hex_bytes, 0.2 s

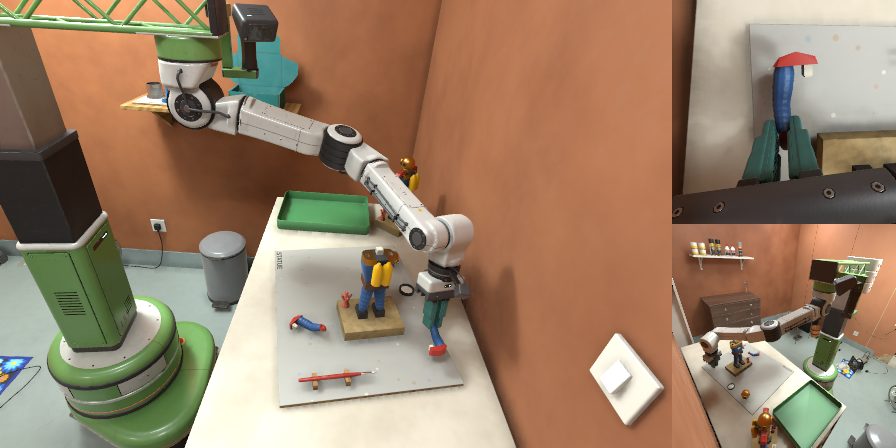R 266 622 585, -2 98 -22, -94 -10 -33, 14. Base. Camera 699, 3 53 85, 100 -6 0

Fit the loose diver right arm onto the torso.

7E683F6CB7B29AE83AFFF800800800
